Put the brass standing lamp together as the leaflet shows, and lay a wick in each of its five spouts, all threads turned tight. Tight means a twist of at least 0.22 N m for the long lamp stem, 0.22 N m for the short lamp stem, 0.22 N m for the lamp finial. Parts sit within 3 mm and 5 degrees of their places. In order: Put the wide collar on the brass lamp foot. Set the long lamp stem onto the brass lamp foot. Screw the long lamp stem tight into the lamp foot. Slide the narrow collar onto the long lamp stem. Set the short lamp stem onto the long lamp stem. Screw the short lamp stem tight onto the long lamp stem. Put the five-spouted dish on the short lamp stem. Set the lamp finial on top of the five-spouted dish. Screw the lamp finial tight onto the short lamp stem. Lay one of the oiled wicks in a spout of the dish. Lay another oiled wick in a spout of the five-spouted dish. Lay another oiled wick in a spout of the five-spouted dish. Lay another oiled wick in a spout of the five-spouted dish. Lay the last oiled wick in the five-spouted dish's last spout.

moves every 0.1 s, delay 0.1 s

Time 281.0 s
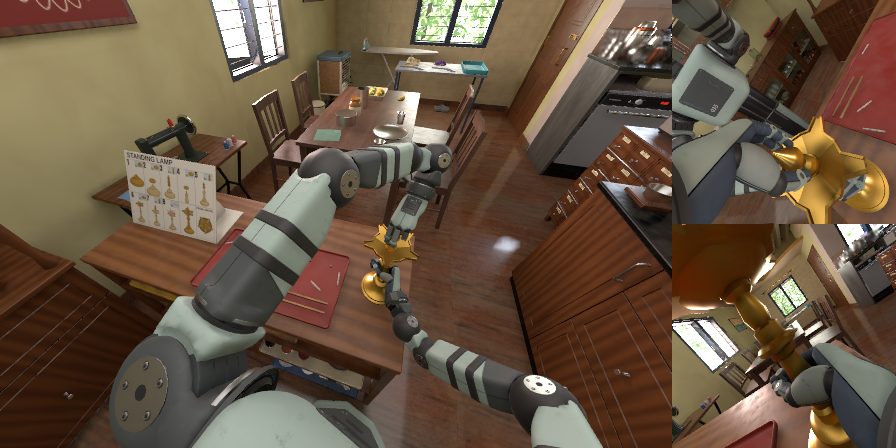C546 R527649349426500567567500574000t512540602i517543606m504537603r490538602e581615256 L537609341500600500556500583039t517487604i520435605m505436605r491465550e496550317 E533546

Lt497500500r500501504
Lm500502501
Li500501500r500500502
Lm500501500
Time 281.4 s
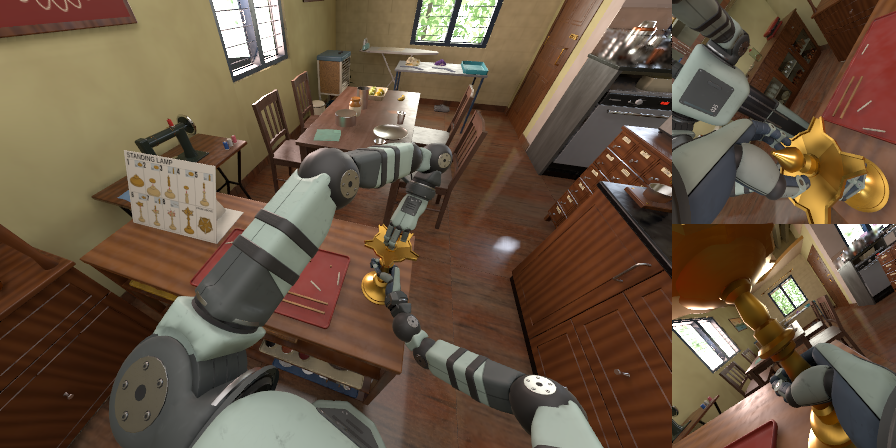C546 R527649349426500567567500574000t512540602i517543606m504537603r490538602e581615256 L537609341500600500556500583042t513488604i520433605m505434605r491466555e496550317 E533546

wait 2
R501497499t502510495i499489495m500501499r499503500 L500492498
R500494499t501494501i500505500m499511502r498513502 L500483498
R500492499t500474503i501519501m499525503r499527502 L499474498
R500492499t500468503i501526499m499529503r500526500 L499471498
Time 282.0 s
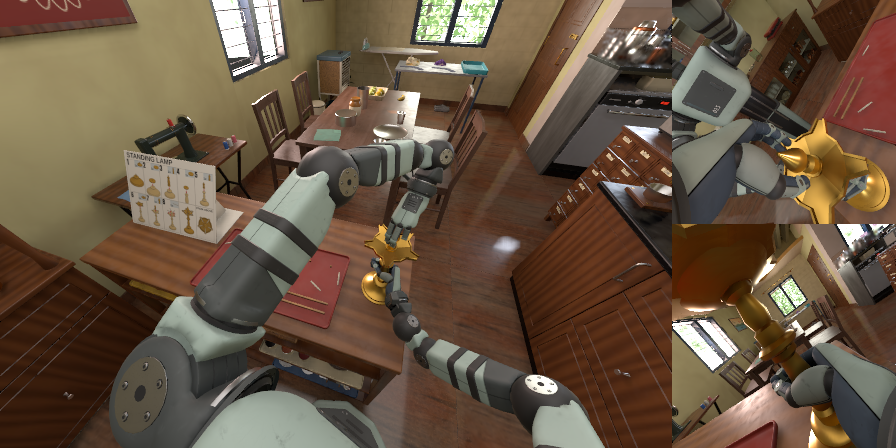C546 R527648349426500567567500574000t513540601i517545606m504539603r489542603e581614256 L537606341500600500556500583042t513488604i520434605m505434605r491466556e496548317 E533546

R500495498t500472502m500520501r501520498 L499474498
Rt500486500i500512499m501513499r501510498 L499481498e502494495
Rr501505499 L499490498e503496495
hold
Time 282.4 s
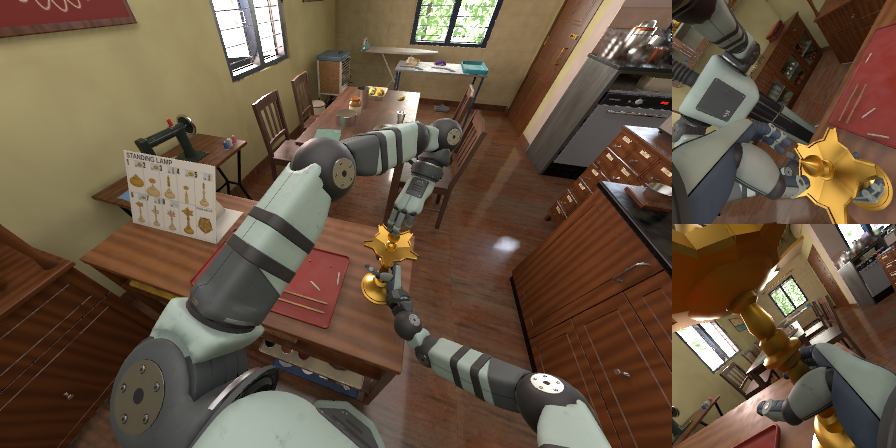C546 R527646349426500567567500574049t513508604i518571605m503569605r489570602e583613256 L537595341500600500556500583042t513488604i520434605m505434605r491466556e495544315 E533546

Rr500501500
hold
hold
hold
